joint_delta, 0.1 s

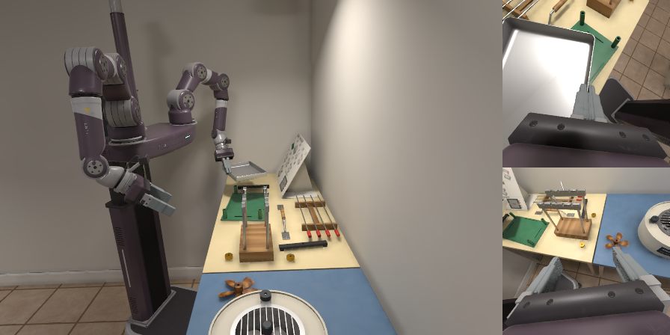R joints 64 25 50 94 -112 -53 -167, 330 -360 271, 58 49 -65, 64 -77 -1, 94. L joints 70 40 56 99 80 34 -24, 228 292 151, 41 -47 -78, -75 -66 0, 3. Torso joints 902. Base. Camera 866 -1042 631, -34 89 -30, 94 34 -5

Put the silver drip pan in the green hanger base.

R500501500499500500500500 L464529521479459466449497 B500500500
